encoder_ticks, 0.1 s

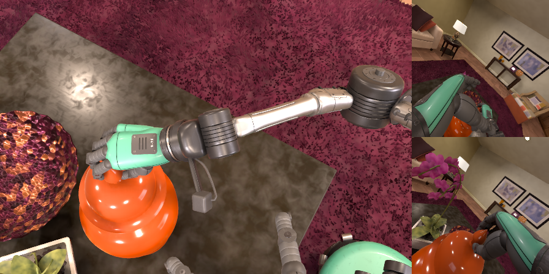R joints 83 29 -52 90 -143 55 -150, 734 -42 901, 42 18 -89, 82 35 46, 25, tips 15 27 124, 21 68 125, 4 67 125, -13 63 122, -27 65 109. L joints 120 42 -52 131 51 -99 145, 499 52 1191, 66 -69 -30, -72 -69 1, 96, tips 15 12 123, 21 -106 124, 4 -106 125, -13 -107 122, -28 -104 102. Torso joints 107. Camera 497 122 1632, 14 -36 -92, -94 -35 0
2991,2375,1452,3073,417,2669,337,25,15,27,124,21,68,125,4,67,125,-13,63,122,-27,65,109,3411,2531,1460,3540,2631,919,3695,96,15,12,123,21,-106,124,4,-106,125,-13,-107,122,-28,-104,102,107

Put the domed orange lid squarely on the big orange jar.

2990,2362,1444,3063,403,2659,345,10,17,47,118,21,56,122,4,61,123,-13,63,122,-27,65,109,3413,2530,1462,3540,2632,917,3695,96,15,12,123,21,-106,124,4,-106,125,-13,-107,122,-28,-104,102,106
